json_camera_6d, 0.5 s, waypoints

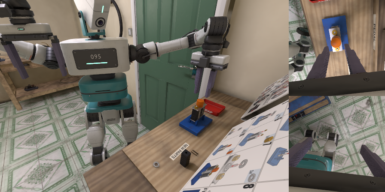R -377 -84 493, 3 88 48, -99 9 -12, 128. L 256 -16 580, 2 88 48, 64 35 -68, 40. Camera 1309, -2 -88 -48
{"right": {"position": [-0.377, -0.084, 0.493], "rotation": [0.149, 0.469, -0.871, -0.989, 0.093, -0.119], "gripper": 0.128}, "left": {"position": [0.256, -0.016, 0.580], "rotation": [0.767, -0.321, 0.555, 0.641, 0.354, -0.681], "gripper": 0.040}}

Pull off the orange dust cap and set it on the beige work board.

{"right": {"position": [-0.375, -0.084, 0.492], "rotation": [0.158, 0.468, -0.869, -0.987, 0.097, -0.127], "gripper": 0.128}, "left": {"position": [0.258, -0.018, 0.583], "rotation": [0.763, -0.322, 0.560, 0.646, 0.353, -0.677], "gripper": 0.040}}
